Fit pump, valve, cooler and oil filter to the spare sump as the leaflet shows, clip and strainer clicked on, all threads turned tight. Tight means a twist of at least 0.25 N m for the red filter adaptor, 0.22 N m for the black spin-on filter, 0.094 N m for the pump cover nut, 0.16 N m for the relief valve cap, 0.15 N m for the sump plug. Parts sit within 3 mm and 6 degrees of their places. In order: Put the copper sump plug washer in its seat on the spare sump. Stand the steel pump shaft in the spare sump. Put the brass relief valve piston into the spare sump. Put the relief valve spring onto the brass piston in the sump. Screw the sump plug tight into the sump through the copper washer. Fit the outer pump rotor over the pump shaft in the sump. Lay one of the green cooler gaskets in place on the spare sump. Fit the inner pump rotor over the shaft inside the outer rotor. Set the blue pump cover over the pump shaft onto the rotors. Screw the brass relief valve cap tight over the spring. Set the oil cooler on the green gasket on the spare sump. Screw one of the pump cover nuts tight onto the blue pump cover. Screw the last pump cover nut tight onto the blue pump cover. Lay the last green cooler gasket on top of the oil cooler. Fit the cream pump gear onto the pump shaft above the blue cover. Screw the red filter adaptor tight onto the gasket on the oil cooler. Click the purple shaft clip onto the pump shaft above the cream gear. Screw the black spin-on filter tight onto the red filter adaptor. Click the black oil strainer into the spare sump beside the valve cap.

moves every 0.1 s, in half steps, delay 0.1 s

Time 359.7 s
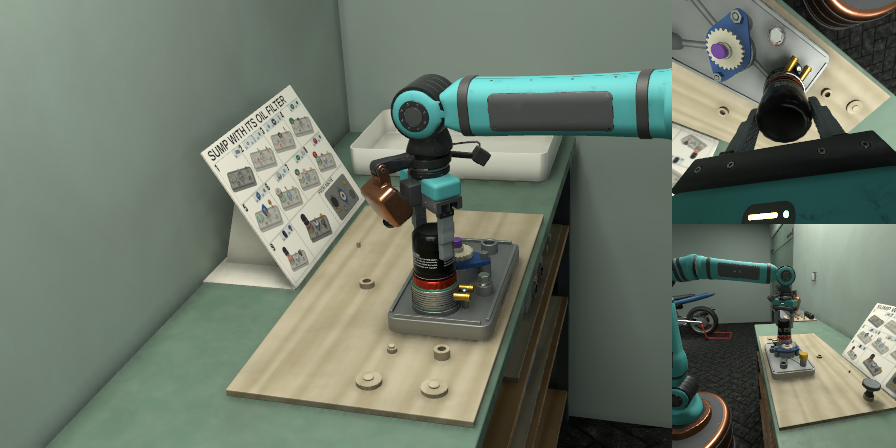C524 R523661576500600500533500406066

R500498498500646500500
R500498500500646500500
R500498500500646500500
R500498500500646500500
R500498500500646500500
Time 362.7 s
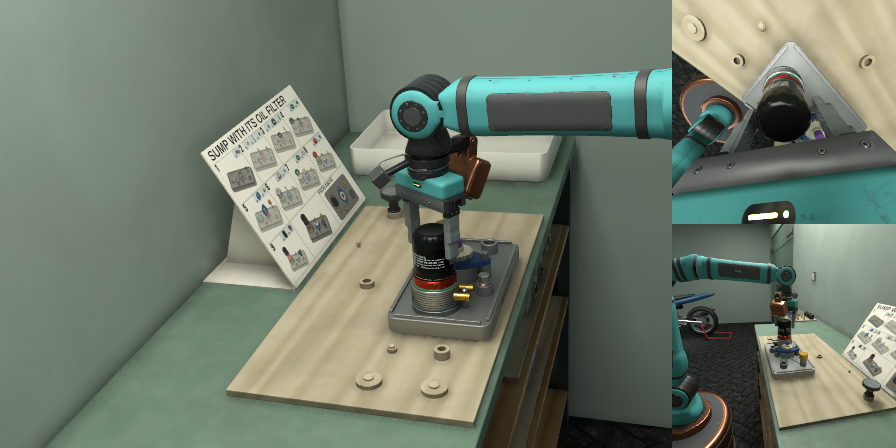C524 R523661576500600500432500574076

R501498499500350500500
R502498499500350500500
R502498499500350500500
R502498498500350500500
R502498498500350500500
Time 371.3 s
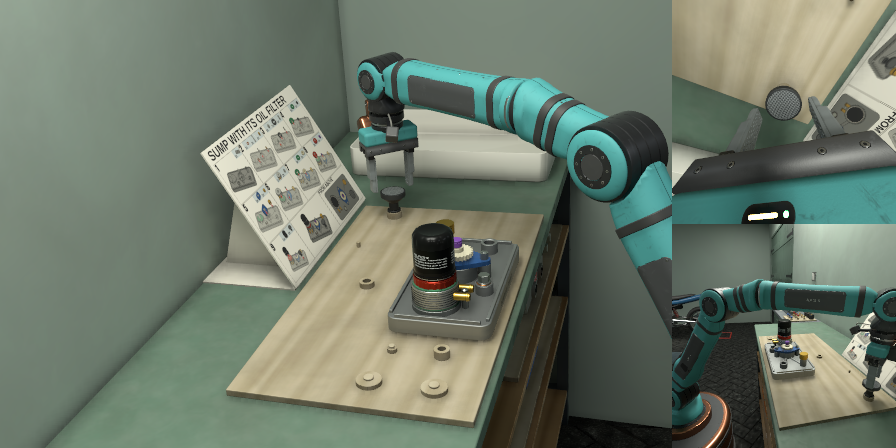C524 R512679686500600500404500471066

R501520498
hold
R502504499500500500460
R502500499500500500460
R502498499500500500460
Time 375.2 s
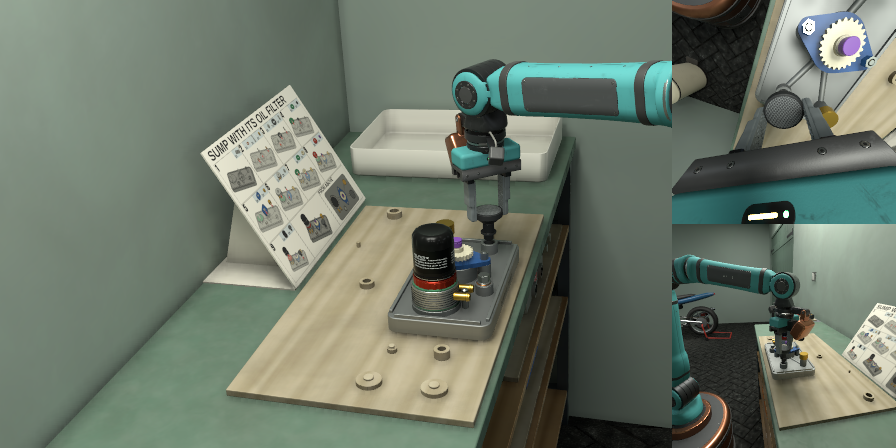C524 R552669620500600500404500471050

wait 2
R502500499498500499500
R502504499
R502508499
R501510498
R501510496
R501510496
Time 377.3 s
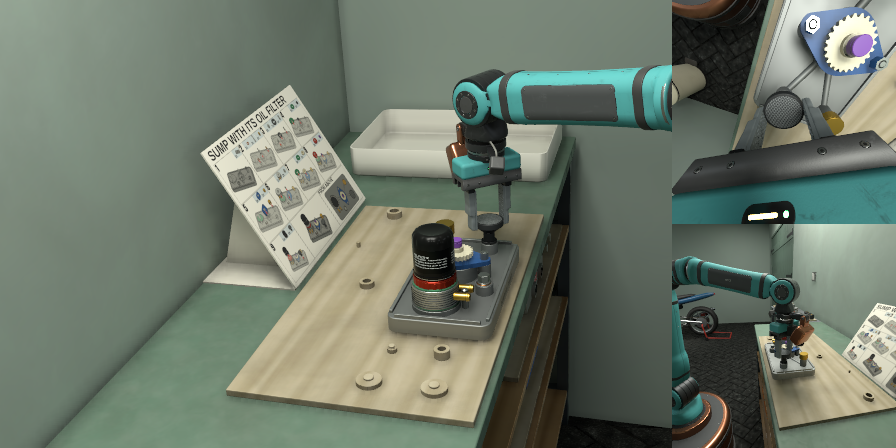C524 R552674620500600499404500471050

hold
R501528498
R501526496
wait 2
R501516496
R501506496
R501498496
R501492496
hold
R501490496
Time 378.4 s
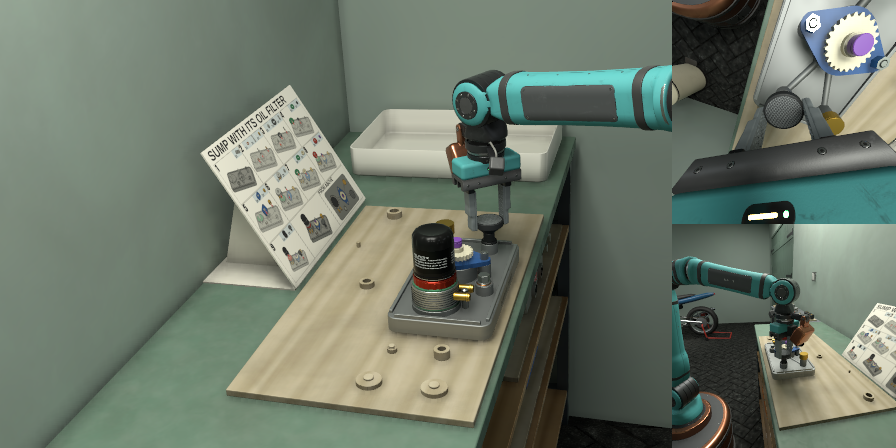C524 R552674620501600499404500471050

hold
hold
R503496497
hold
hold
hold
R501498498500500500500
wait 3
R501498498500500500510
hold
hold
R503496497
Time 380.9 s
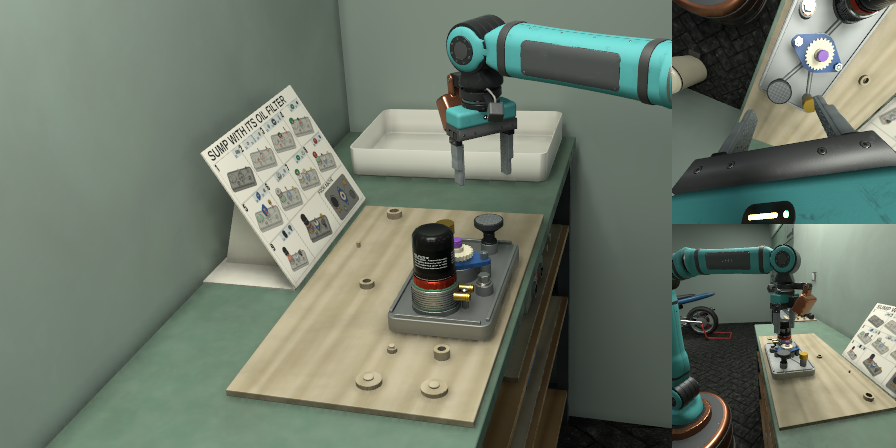C524 R549648617500600500407500463080

R462460447500492500500
R467478455500494500500
R479490469
R490496480
hold
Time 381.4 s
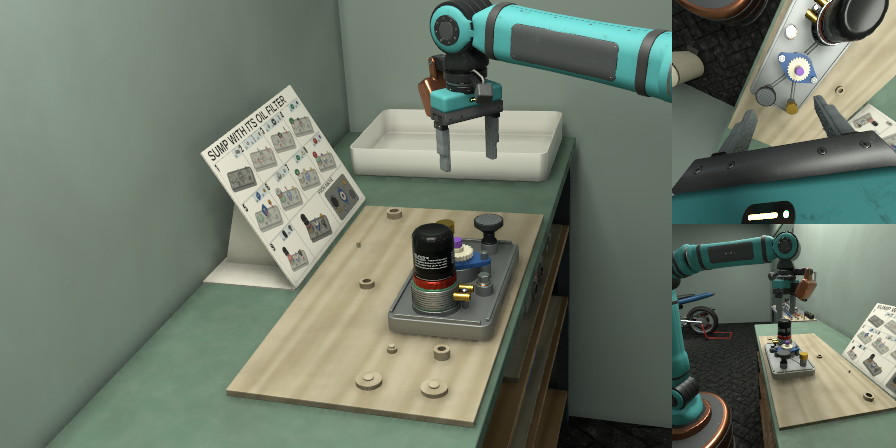C524 R542639608500600500409500458080

hold
hold
R501498498
hold
hold
R501500498
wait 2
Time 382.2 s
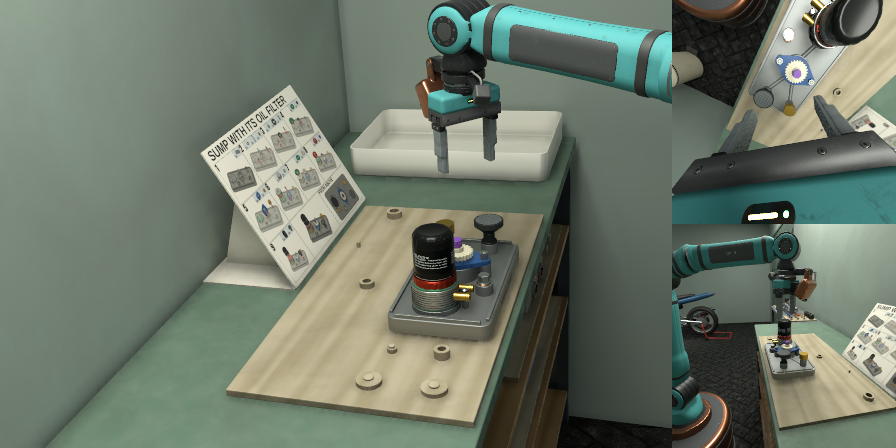C524 R541639607500600500409500457080

hold
hold
hold
hold
hold
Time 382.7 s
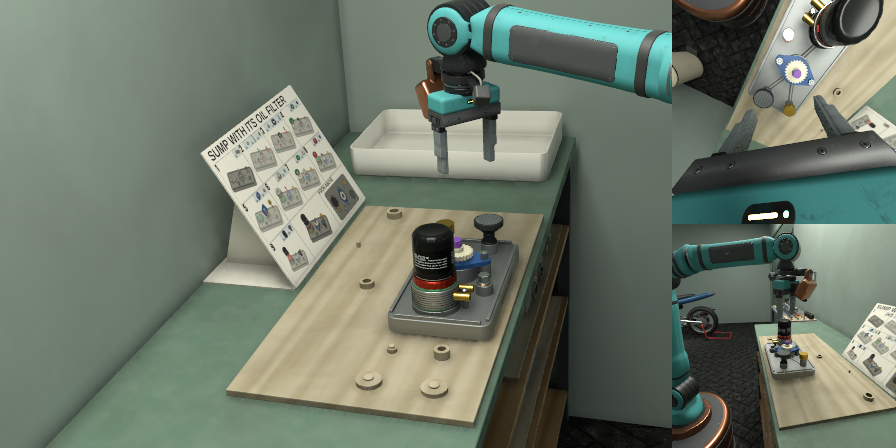C524 R541639607500600500409500457080

hold
hold
hold
hold
hold
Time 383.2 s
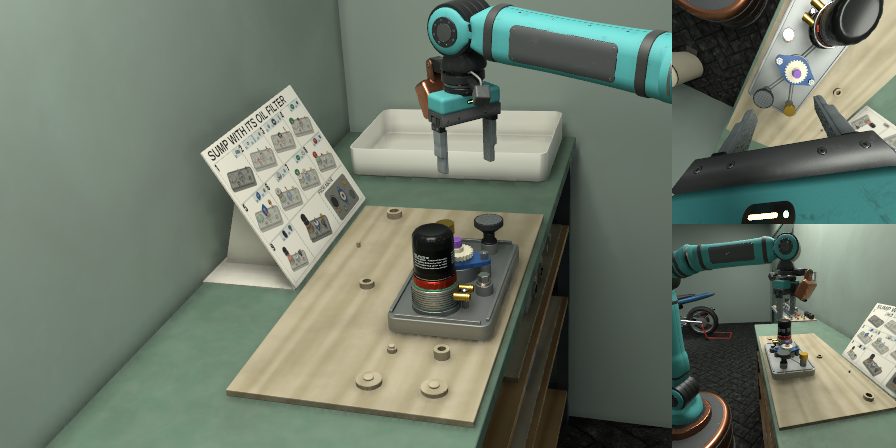C524 R541639607500600500409500457080

done
